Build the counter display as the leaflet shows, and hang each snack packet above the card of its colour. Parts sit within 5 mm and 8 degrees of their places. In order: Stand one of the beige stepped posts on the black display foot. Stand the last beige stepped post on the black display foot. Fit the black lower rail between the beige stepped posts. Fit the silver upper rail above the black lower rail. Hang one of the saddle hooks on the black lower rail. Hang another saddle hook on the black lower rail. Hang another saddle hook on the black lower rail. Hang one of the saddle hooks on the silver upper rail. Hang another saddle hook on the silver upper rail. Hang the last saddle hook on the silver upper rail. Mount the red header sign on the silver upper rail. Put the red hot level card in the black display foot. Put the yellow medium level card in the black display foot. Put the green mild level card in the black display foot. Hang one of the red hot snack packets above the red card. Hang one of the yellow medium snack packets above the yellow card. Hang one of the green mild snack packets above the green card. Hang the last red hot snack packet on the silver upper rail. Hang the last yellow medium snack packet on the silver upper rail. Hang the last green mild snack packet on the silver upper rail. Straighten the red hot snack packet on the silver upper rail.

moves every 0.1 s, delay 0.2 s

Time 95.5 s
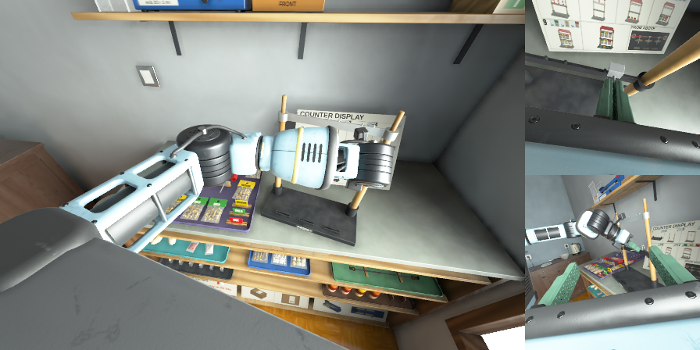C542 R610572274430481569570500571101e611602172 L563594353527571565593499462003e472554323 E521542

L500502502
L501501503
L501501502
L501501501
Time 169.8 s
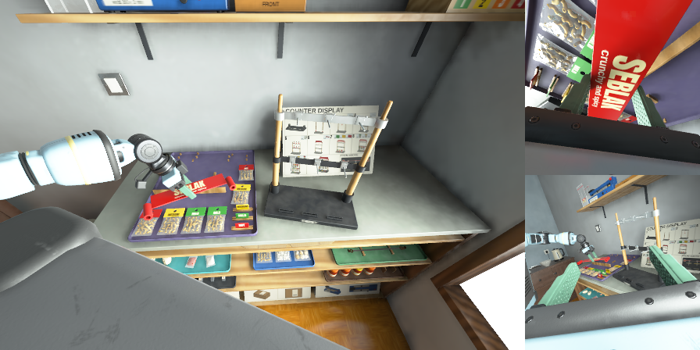C542 R610572274430481569570500571101e611602172 L435623366532593517454500589059e372554297 E521542

L510490489505502501500
L517482482508502501500
L523476477511503501500
L528472475513504502500
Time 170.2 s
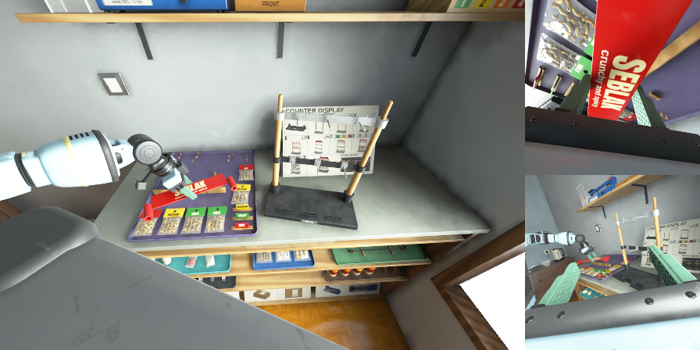C542 R610572274430481569570500571101e612602172 L437621363532593520455496589059e371554296 E521542

L531469475513504502500
L532467477513504502500
L534466480513505502500
L535465483512505502500
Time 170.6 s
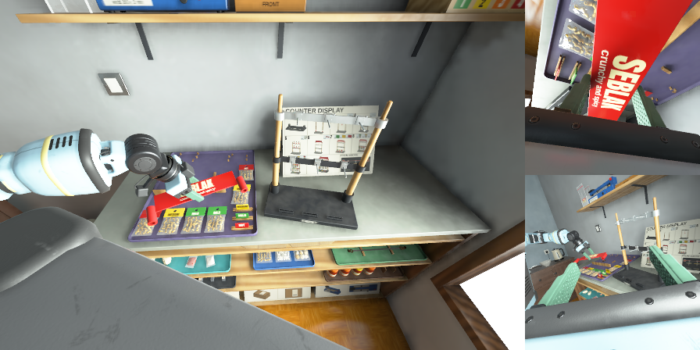C542 R610572274430481569570500571101e612602172 L448609353530589535460479589059e368551292 E521542

L536463486512504501500
L536463488513504501500e522494526
L536463490513504502500
L537462492512504502500
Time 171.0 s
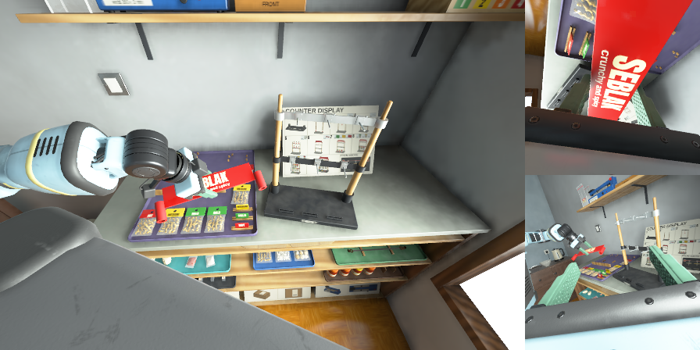C542 R610572274430481569570500571101e612602172 L463594344531581550466461585059e372551298 E521542

L538462494512504502500
L538462496513504502500
L538462498513504502500
L538462500513505502500
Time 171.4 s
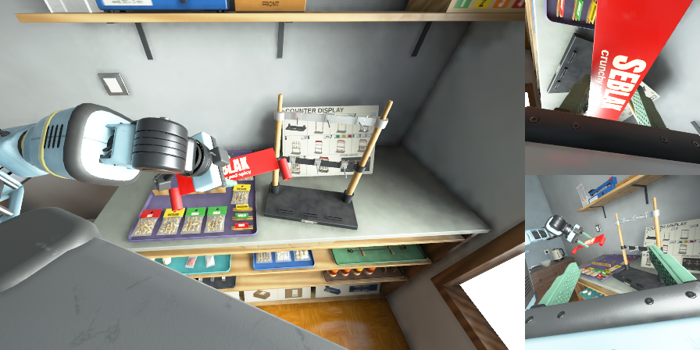C542 R610572274430481569570500571101e612602172 L479577340531572562473444578059e386547312 E521542

L539462503513505502500e542478519
L539463505513504502500
L539463507513504502500
L539464510514505502500
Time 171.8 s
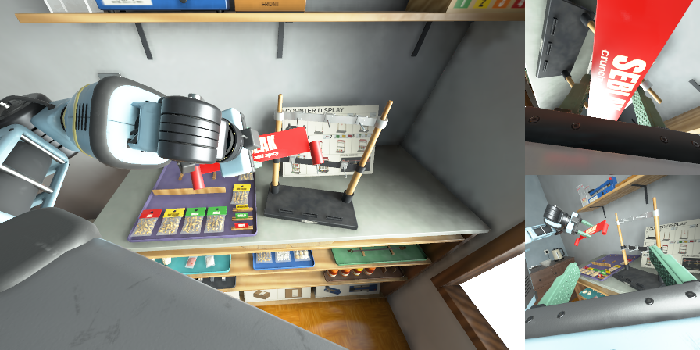C542 R610572274430481569570500571101e612602172 L494563340533561572479430569059e405539323 E521542

L539465513515505502500
L539467517515505502500
L539469520515505502500
L538472524516506503500e524487499
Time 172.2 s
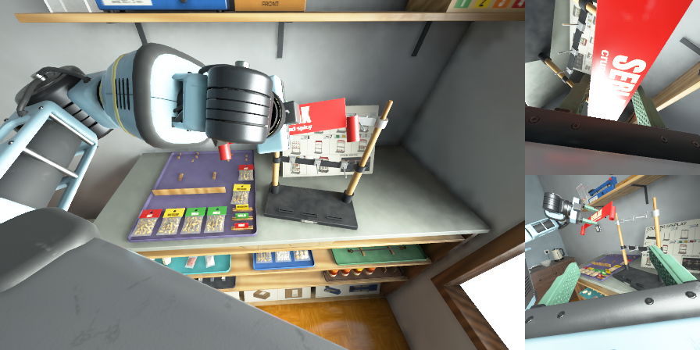C542 R610572274430481569570500571101e612602172 L513544345537544582487415551059e422531327 E521542

L537475527517506503500
L535479532517506502500
L533486536517506502500
L529492538516506502500
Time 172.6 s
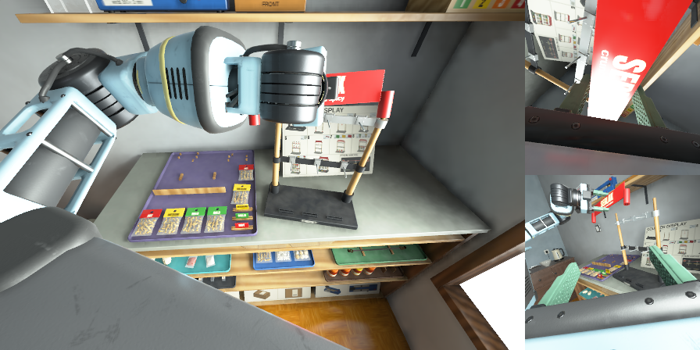C542 R610572275430481569570500571101e612602172 L530532355542525587494405531059e434526327 E521542

L524497536515505502500e511507502
L516500529512504502500
L510501519508503501500
L504501510
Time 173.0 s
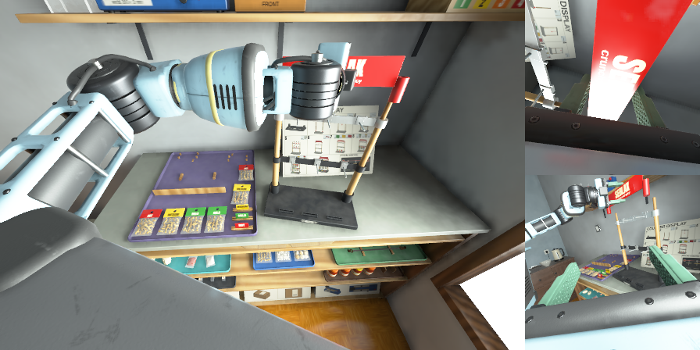C542 R610572274430481569570500571101e611602172 L543527371548506587499400507059e441528328 E521542

L500501504501501500500
hold
L499501500
hold
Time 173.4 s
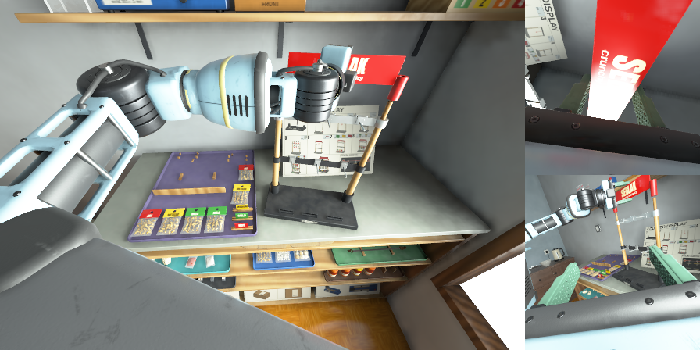C542 R610572274430481569570500571101e612602172 L546527376551500586500400500059e442530328 E521542

hold
L500501500500499500500
L500503501
L500504501
L500504500
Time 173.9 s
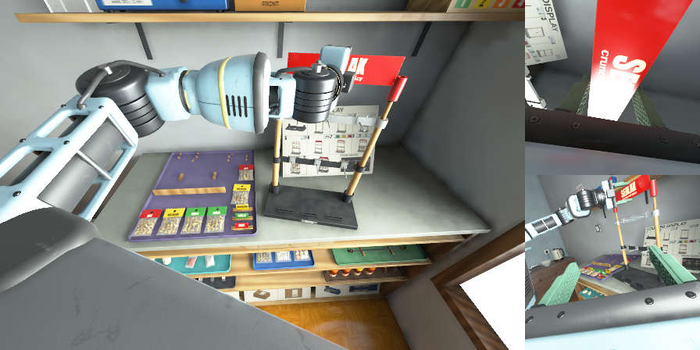C542 R610572274430481569570500571101e612602172 L546527376551500586500400500059e442530328 E521542

L500504500
L500504500
L500504500
L500504500
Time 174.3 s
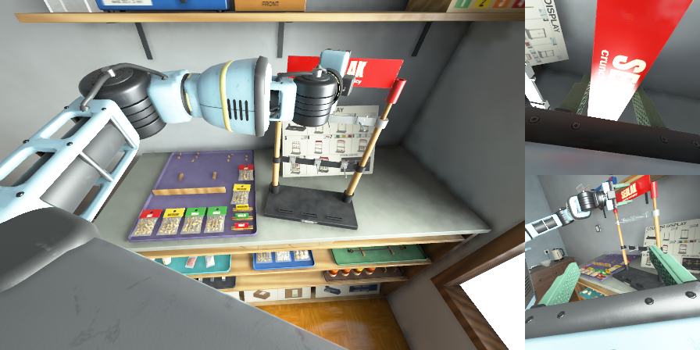C542 R610572274430481569570500571101e612602172 L546529376550500586500400500059e442531328 E521542

hold
hold
hold
hold
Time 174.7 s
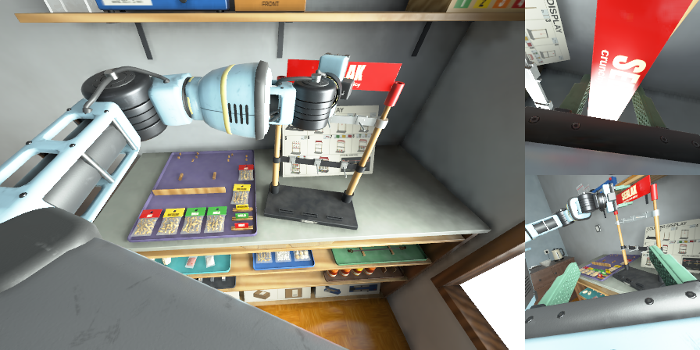C542 R610572274430481569570500571101e611602172 L546530376550500586500400500059e442532329 E521542

hold
L499499500
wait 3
L500511500
L500521499
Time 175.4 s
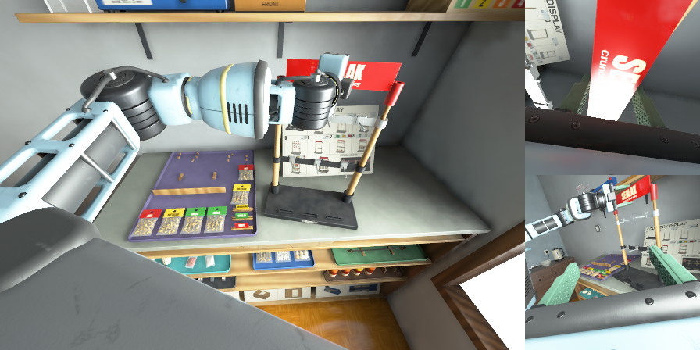C542 R610572274430481569570500571101e612602172 L546530376550500586500400500059e442532329 E521542

L500523500
L500517500
L501511501
L501506503
